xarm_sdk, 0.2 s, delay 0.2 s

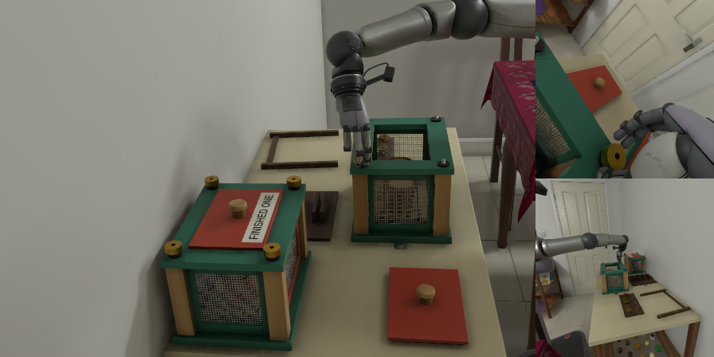R 612 6 177, 0 0 -100, 9 100 0, 32, tips 13 17 104, 20 61 105, 6 62 105, -8 34 55. Base. Camera 826 1042 661, -3 -90 -44, -99 8 -9
arm.set_servo_cartesian([611.7, 5.9, 176.5, 179.9, -0.1, 175.1])
arm.set_gripper_position(334)
arm.move_thumb(13.2, 17.4, 104.1)
arm.move_index(20.0, 61.3, 105.2)
arm.move_middle(5.7, 62.1, 105.4)
arm.move_ring(-8.4, 33.8, 55.0)
base.move(0.0, 0.0, 0.0)

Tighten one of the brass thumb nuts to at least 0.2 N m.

arm.set_servo_cartesian([613.9, 4.8, 175.6, 180.1, 0.3, 154.0])
arm.set_gripper_position(210)
arm.move_thumb(12.2, 21.4, 104.1)
arm.move_index(20.0, 53.8, 105.2)
arm.move_middle(5.7, 53.1, 105.4)
arm.move_ring(-8.4, 33.8, 55.1)
base.move(0.2, 0.1, 0.0)
